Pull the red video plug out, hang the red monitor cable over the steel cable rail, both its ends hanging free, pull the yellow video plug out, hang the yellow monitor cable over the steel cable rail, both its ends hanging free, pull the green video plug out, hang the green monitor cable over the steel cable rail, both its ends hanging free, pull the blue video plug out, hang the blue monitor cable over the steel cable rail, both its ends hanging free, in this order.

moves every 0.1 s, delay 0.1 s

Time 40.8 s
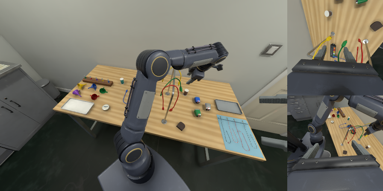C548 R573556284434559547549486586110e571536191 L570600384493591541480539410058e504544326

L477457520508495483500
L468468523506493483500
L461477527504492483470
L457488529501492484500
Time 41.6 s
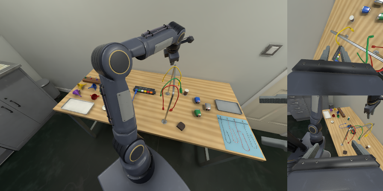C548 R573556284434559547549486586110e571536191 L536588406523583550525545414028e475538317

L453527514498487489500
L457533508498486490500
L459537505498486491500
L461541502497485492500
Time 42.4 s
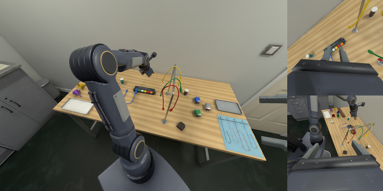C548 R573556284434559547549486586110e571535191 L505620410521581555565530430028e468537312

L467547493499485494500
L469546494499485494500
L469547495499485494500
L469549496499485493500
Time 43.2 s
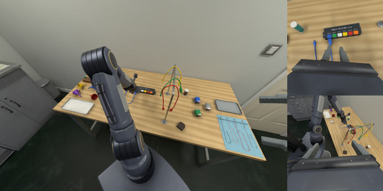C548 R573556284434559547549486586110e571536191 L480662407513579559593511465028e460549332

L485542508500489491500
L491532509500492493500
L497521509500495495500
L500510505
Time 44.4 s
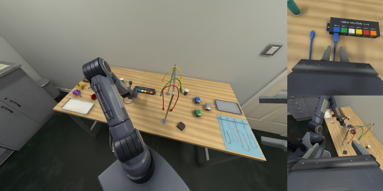C548 R573556284434559547549486586110e571535191 L476677412514578561597500477028e451563342

hold
hold
L502506507
L504511514
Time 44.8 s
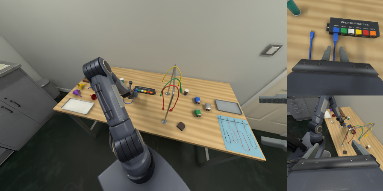C548 R573556284434559547549486586110e571535191 L477678413514578561597500477028e451564343

L505511517
L504507515
L504504512
L503502511
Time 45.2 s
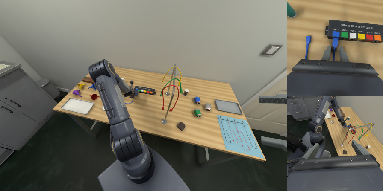C548 R573557284434559547549486586110e571535191 L478682420514578561597500477028e453569348

L503500511
L502500510
L502499505
L500499501
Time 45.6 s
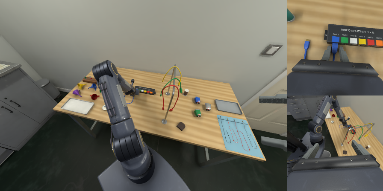C548 R573557284434559547549486586110e571535191 L480683424514578561597500477028e455570350

hold
L500498499501500500472
hold
hold
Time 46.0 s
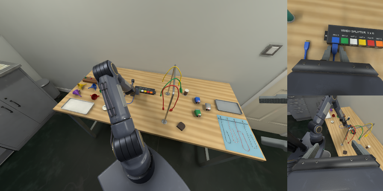C548 R573557284434559547549486586110e571536191 L480683424514578561597500477028e455570350

hold
hold
hold
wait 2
L499499492
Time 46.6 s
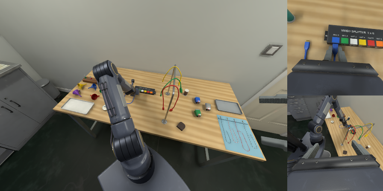C548 R573557284434559547549486586110e571535191 L479683424514578562597501477019e455570350

L497498485
L496492477499502501500
L497482473499504503500
L503463484502509506500
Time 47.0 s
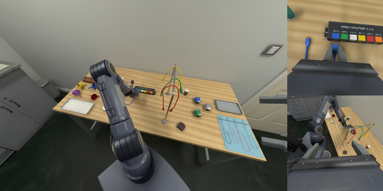C548 R573556284434559547549486586110e571536190 L479679418514578561597502475019e453566346

L507451494502512509500
L514445498502514511500
L518445497502514510500
L522446497503514510500
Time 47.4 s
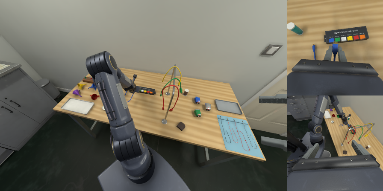C548 R573557284434559547549486586110e571536191 L484658416515578561589516457019e462550334

L524447497503514509500
L526448497502514509500
L526448497502514509500e509483471
L528448497503514509500
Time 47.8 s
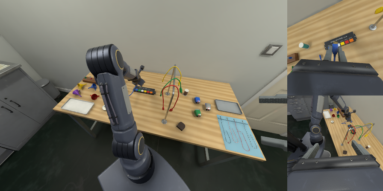C548 R573557284434559547549486586110e571536191 L495636415517578560575529440019e470540321

L527450496503514509500
L530451496503514508500
L531452496503514508500
L532453495503514508500
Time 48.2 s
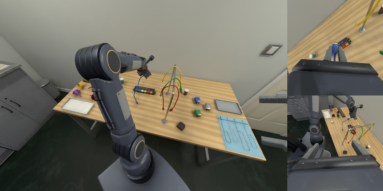C548 R573556284434559547549486586110e571535191 L507616414520578560557541428019e469537313

L534453494503514509500
L537456493503514509500
L540459491503514509500
L543463489503514509500
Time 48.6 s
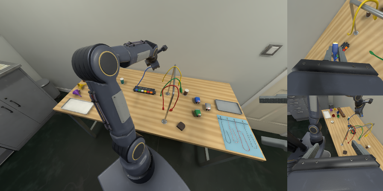C548 R573556284434559547549486586110e571535191 L525595411522578559532551420019e469537312

L545467488503513510500
L548473486502512510500
L551479484502511509500
L552486483502510508500
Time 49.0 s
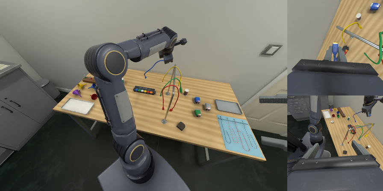C548 R573556284434559547549486586110e571535191 L543586407521579557513556418019e476537316

L552493481501509508500
L552502479500508509500
L548512479499506510500
L543524479497505511500e539511514
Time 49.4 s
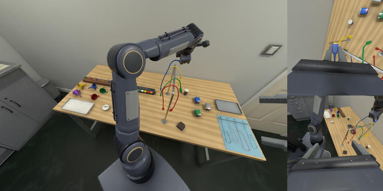C548 R573556284434559547549486586110e571536191 L565586399516582555496556417019e491540322

L535535479495504512500e538514514
L524544481494503513500
L516550482493502513500
L507554484492500513500
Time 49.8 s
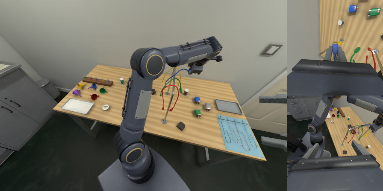C548 R573556284434559547549486586110e571536191 L577607390501589546481545413019e506546327

L501554486492498512500
L498546489493498509500
L496539491494498507500
L495529494495498506500
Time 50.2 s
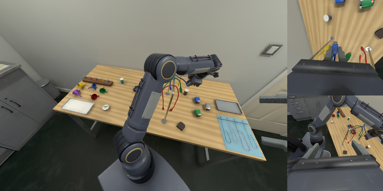C548 R573556284434559547549486586110e571536191 L577624386489592537479534409019e515552330

L495523495497499505500
L497512497498500502500
L499504498
hold
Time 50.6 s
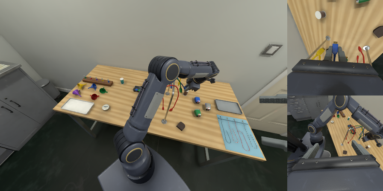C548 R573556284434559547549486586110e571536191 L576631385484593534478530407019e517554331

hold
hold
L499499500500500500539
hold
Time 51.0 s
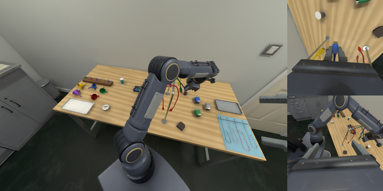C548 R573556284434559547549486586110e571536191 L576631385484593534478530407019e518554331

hold
hold
hold
hold
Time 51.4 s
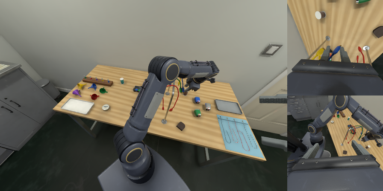C548 R573556284434559547549486586110e571536191 L576631385484593534478530407054e518554331

hold
hold
hold
hold
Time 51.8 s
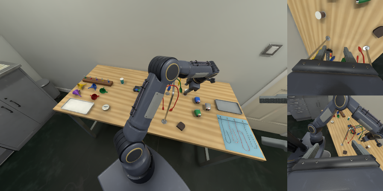C548 R573556284434559547549486586110e571536191 L576631385484593534478530407058e518554331

hold
hold
hold
L499500499
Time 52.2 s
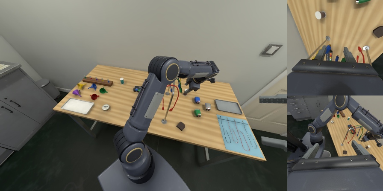C548 R573556284434559547549486586110e571536191 L576631385484593534478530407058e518554331

hold
hold
hold
L502490499
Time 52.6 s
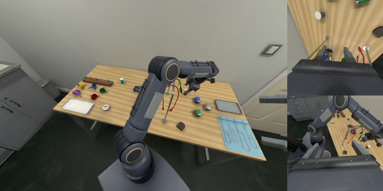C548 R573556284434559547549486586110e571536191 L576631385484593534478530407058e518554331

L506479497501500500500
L508471495502500499500e500497497
L507467494502501498500
L505460493504502496500
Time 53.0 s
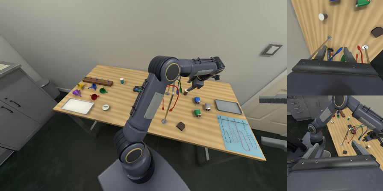C548 R573556284434559547549486586110e571536191 L579620384486592536478532408058e517552330

L503453490506503495500
L498452487507503494500
L494453483507504494500
L491459477505503495500
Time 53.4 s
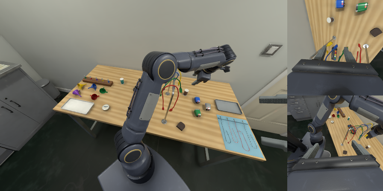C548 R573556284434559547549486586110e571536191 L579601379495589545477543413058e509544323

L491464473504502497500
L493474475502501498500
L495483481
L496492490
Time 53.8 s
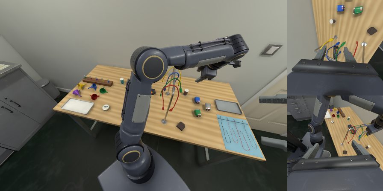C548 R573556284434559547549486586110e571536191 L576589368500588548477547415058e502540318

L498497496
hold
hold
hold
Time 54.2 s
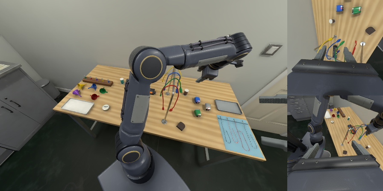C548 R573556284434559547549486586110e571536191 L576589368499588548477547415058e501539317

hold
hold
hold
hold
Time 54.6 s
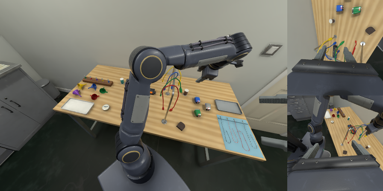C548 R573556284434559547549486586110e571536191 L576589368499588548477546415058e501539317

hold
hold
hold
hold
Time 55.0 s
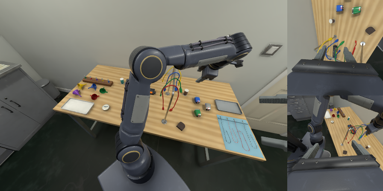C548 R573556284434559547549486586110e571536191 L576589368499588548477546415058e501539317

hold
hold
hold
hold
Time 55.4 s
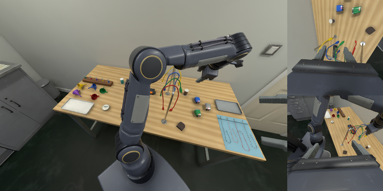C548 R573556284434559547549486586110e571536191 L576589368499588548477546415058e501539317

hold
hold
hold
hold
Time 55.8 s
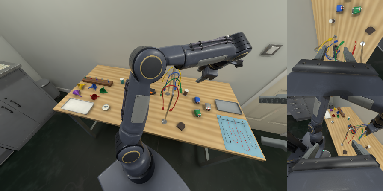C548 R573556284434559547549486586110e571536191 L576589368499588548477546415058e501539317

hold
hold
hold
hold
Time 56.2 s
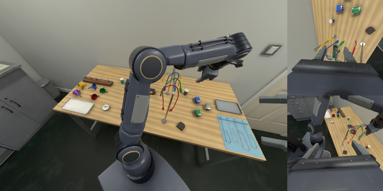C548 R573556284434559547549486586110e571536191 L576589368499588548477546415058e501539317

hold
hold
hold
hold
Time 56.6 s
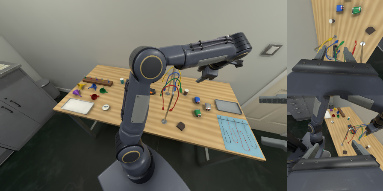C548 R573556284434559547549486586110e571536191 L576589368499588548477546415058e501539317

hold
hold
hold
hold
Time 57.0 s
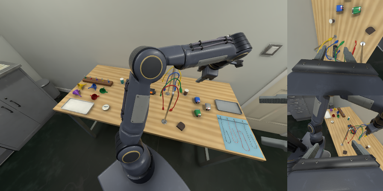C548 R573556284434559547549486586110e571536191 L576589368499588548477546415058e501539317

hold
hold
hold
hold
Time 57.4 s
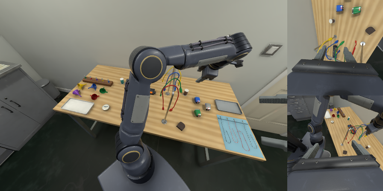C548 R573556284434559547549486586110e571536191 L576589368499588548477546415058e501539317

done
